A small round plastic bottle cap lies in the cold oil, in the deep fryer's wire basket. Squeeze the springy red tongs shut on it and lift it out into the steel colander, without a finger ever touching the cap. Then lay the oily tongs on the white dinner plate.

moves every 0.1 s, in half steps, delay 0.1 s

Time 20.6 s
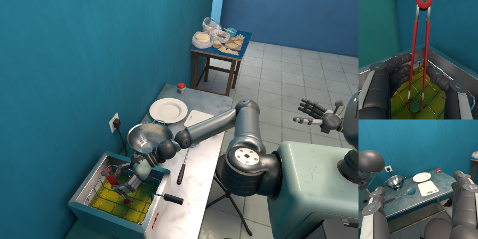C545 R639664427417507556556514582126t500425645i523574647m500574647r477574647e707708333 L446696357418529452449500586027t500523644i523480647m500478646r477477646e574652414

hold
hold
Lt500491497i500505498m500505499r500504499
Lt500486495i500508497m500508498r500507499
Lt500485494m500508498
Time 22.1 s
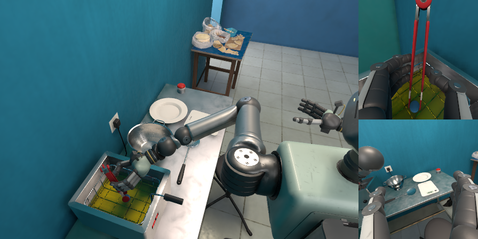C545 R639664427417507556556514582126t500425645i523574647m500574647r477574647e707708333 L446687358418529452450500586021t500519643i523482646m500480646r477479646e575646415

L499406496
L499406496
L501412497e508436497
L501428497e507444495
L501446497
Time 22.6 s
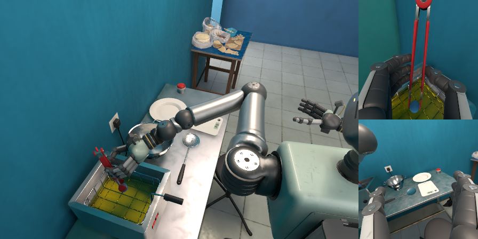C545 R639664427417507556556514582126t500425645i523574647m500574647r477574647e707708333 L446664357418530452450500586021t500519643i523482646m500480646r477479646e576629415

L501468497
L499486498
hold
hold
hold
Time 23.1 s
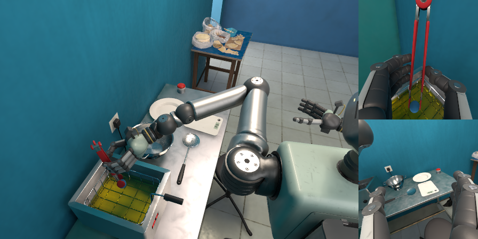C545 R639664427417507556556514582126t500425645i523574647m500574647r477574647e707708333 L446660357418530452450500586021t500519643i523482646m500480646r477479646e577626415

hold
L505492514500496500500
L511482534500492500500
L516478559501490502500
L522478577501490502500e535480483
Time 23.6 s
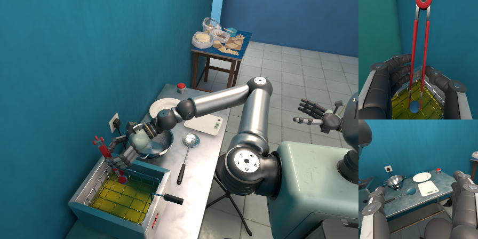C545 R639664427417507556556514582126t500425645i523574647m500574647r477574647e707708333 L448657365420529448446500584021t500519643i523482646m500480646r477479646e581625413

L525484590502490499500e529484485
L525490597502490499500e522494490
L526496601500492500500e514498493
L526500601500494500500
L526500601500496500500
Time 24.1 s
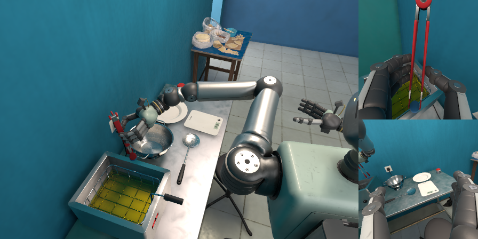C545 R639664427417507556556514582126t500425645i523574647m500574647r477574647e707708333 L455655391424529442439500579021t500519643i523482646m500480646r477479646e586622410

L526498601500496500500
L526498601
L525498600502498499500
L525500600502498499500
L523502598500496500500
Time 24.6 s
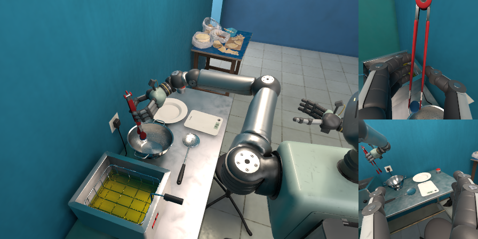C545 R639664427417507556556514582126t500425645i523574647m500574647r477574647e707708333 L463655419426530440437500577021t500519643i523482646m500480646r477479646e583622412

L523506593
L521510583500498500500
L513520551
L506524523
L501516504
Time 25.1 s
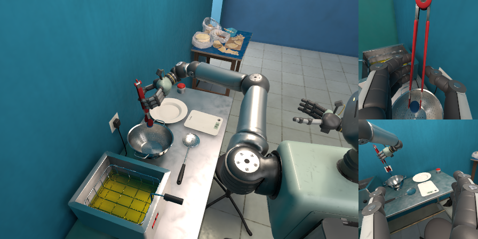C545 R639664427417507556556514582126t500425645i523574647m500574647r477574647e707708333 L467660438427529438435500576021t500519643i523482646m500480646r477479646e575623415

hold
L501498497
Lt500488496i500508497r500507498
hold
R501504497e499506503 L499504498e494504502
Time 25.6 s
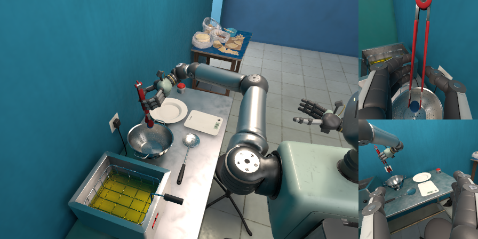C545 R639664427417507556556514582126t500425645i523574647m500574647r477574647e707708333 L467660438427529438435500576022t500520644i523482646m500481646r477479646e575623415

R501514497e499516503 L499514498e494514502
R499528498e501528504 L499526496500498500500e494530502
R499538498e499538503 L501536497e496540501
R501546497e497544499 L501548497e497546502
R501550497e497546495 L501552497e497548502
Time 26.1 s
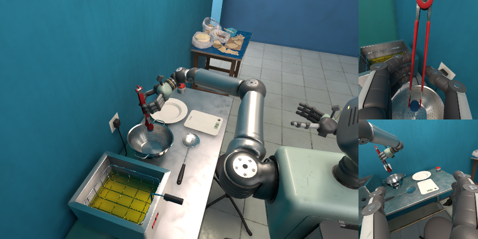C545 R639673427417507556556514582126t500425645i523574647m500574647r477574647e706716332 L467669438428529438435500576022t500520644i523482646m500481646r477479646e574631415

R501546497e499544498 L501546497e498548501
R499542498e499542503 L501538497e498546501
R501540497e501540504 L501538497e498544501
R501538497e499540503 L501540497e498542501
R501536497e501540504 L501536497e498542501
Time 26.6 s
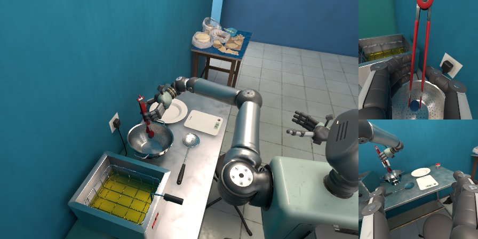C545 R639685427417507556556514582126t500425645i523574647m500574647r477574647e706728332 L467682438428529438435500576022t500520644i523482646m500481646r477479646e574643415

R499538498e501540504 L499536498e498542501
R499540498e499540503 L499540498e498544501
R501540497e499540503 L501540497e498542501
R501540497e499540503 L501538497e498542501
R501540497e499540503 L501538497e498542501
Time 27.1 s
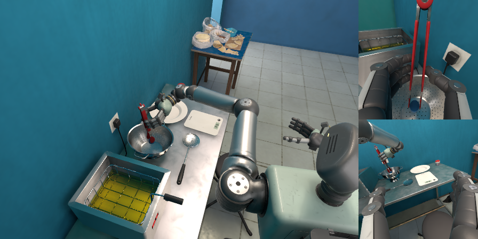C545 R639696427417507556556514582126t500425645i523574647m500574647r477574647e706739332 L467693438428529438435500576022t500520644i523482646m500481646r477479646e574654415

R501538497e499540503 L501538497e498542501
R499538498e499540503 L501538497e498544501
R499538498e501540504 L499538498e498544501
R501534497e502540506 L499534498e498542501
R501526497e503536512 L501526497e500538500
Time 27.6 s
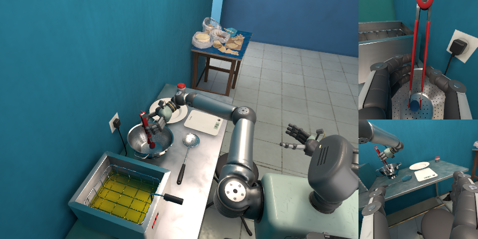C545 R639707427417507556556514582126t500425645i523574647m500574647r477574647e706750332 L467703438428529438435500576022t500520644i523482646m500481646r477479646e574665415

R501514497e504522509 L501514497e500524500
Le498510501
hold
hold
hold
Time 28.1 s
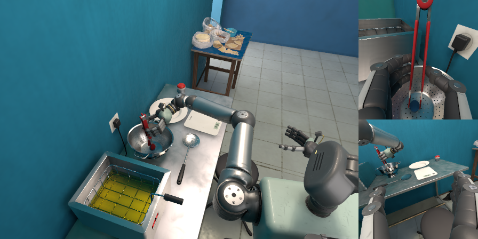C545 R639709427417507556556514582126t500425645i523574647m500574647r477574647e707753333 L467705438428529438435500576022t500520644i523482646m500481646r477479646e574668415

hold
R499500498 L501500497
L501504497
L501508497
L499510498
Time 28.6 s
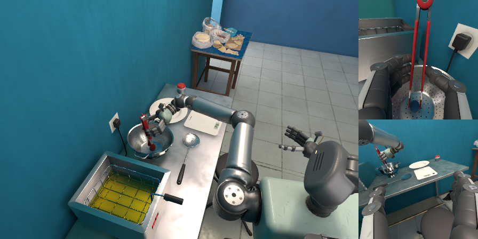C545 R639709427417507556556514582126t500425645i523574647m500574647r477574647e707753333 L467706438428529438435500576022t500520644i523482646m500481646r477479646e574668415

L499510498
L501508497
L501508497
L501498497
hold
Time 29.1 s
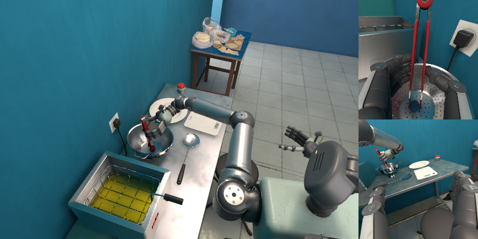C545 R639709427417507556556514582126t500425645i523574647m500574647r477574647e707753333 L467708438428529438435500576022t500520644i523482646m500481646r477479646e574669415

hold
hold
hold
hold
Lt500488496i500506498
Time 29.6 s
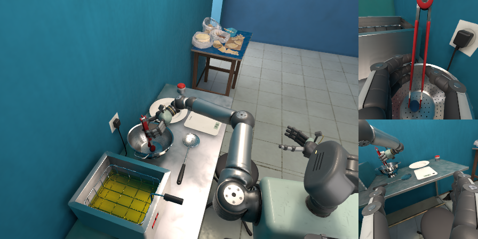C545 R639709427417507556556514582126t500425645i523574647m500574647r477574647e707753333 L467708438428529438435500576022t500520644i523482646m500481646r477479646e574669415

Lt500494498i500503499m500504499r500503499
L502496499t500501500i500500501m500500501r500499500
Lt500500499i500501500m500499500r500499500
L501496497t500499500i500501500m500500499r500501500
Lm500501499r500502500
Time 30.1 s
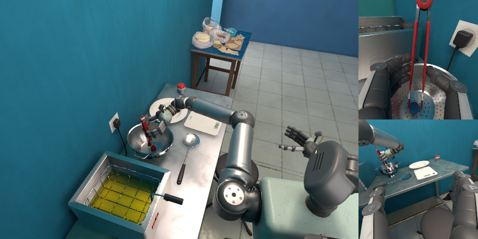C545 R639709427417507556556514582126t500425645i523574647m500574647r477574647e707753333 L467708438428529438435500576027t500523644i523481647m500479646r477477646e574669415

L499496498t500501501i500501500m500501500r500501500
Lt500497499i500502499m500502500
Lt500493498i500504499m500504500r500503499
Lt500491497m500504499
Lr500504499
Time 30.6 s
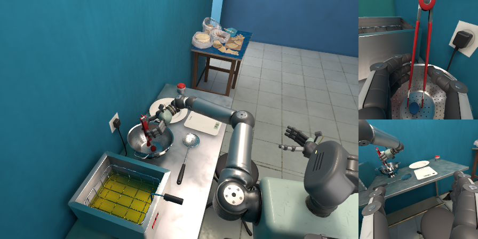C545 R639709427417507556556514582126t500425645i523574647m500574647r477574647e707753333 L467707438428529438435500576026t500523644i523481646m500479647r477477647e574668415

L501496497t500494498
L501480497t500497499
L501462497502502499500t500496499
L502452496511506495500t500491497i500506498m500505498r500505498
L503446493521512488500t500486495i500508497m500508498r500508498
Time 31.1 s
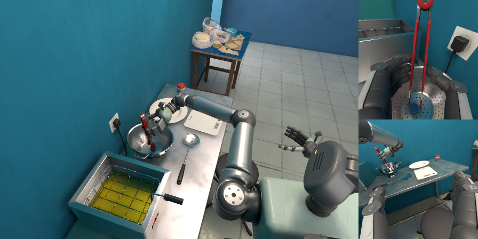C545 R639709427417507556556514582126t500425645i523574647m500574647r477574647e707753333 L467701438427532440436498577023t500521644i523482646m500480646r477479646e576664414

L504446492527516486500
L507450495529516485500t500488496i500507498m500507499
L506454498530516484500i500507499m500506499r500506499
L504458499529516482500i500507499m500506499
L506466501528514481500t500492498i500507499m500506499r500506499
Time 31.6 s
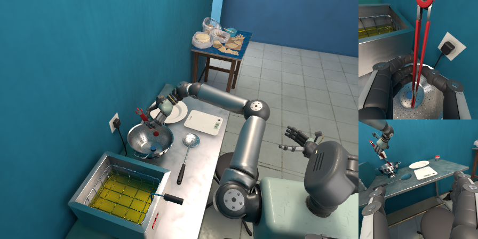C545 R639709427417507556556514582126t500425645i523574647m500574647r477574647e707753333 L469689438426556463447486584009t500513642i523488645m500486645r477485645e581642404

L505470504530514480500i500507498m500506498
L505478507530512480500t500491497r500505498
L505484507529510478500i500507498m500506498r500506498
L506488508529510478500t500490496
L505494511527510476500
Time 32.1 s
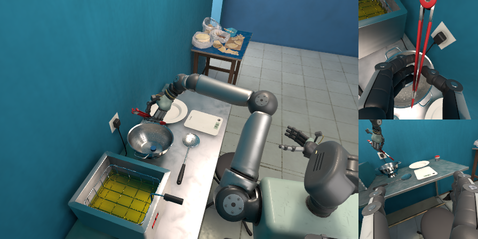C545 R639709427417507556556514582126t500425645i523574647m500574647r477574647e707753333 L471684441436576488452472583008t500513643i523489645m500488645r477486645e577624394

L506498515529510475500
L506504523529508475500
L513514540526508475500
L518524558525508476500e440472487
L522536575522508480500
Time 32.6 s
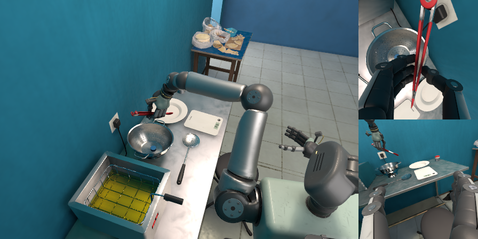C545 R639709427417507556556514582126t500425645i523574647m500574647r477574647e707753333 L474688451455588513451463579008t500513643i523489646m500488645r477486645e564613387

L522544585518506483500
L524552588511504488500
L523554586509502492500
L523556586507502493500
L522554585507502493500
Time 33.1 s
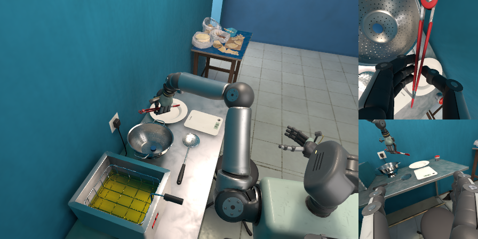C545 R639709427417507556556514582126t500425645i523574647m500574647r477574647e707753333 L481702475466591524449461577008t500513643i523489646m500488645r477486645e553620396

L519556584507502493500
L518558582508502490500e465568551
L515562579509504489500e460576552
L512568577511506485500e451584548
L508572575512506482500e439592542
